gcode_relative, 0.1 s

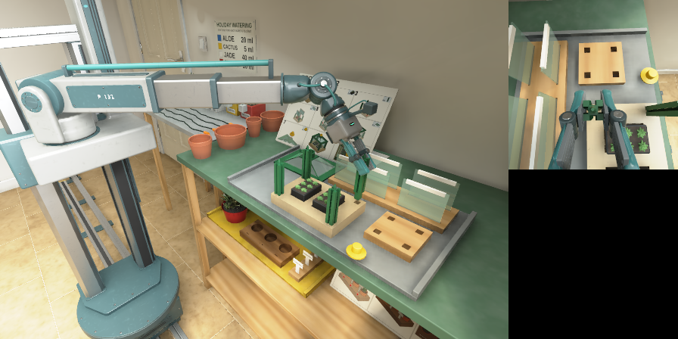R 755 507 978, 67 0 -75, 1 -100 1, 19. Base. Camera 1058 -111 1343, -67 56 -49, 66 75 -4

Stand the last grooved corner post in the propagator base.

G91 G1 X-0.1 Y0.0 Z-7.5 A0.0 B0.0 C0.0 S0.2
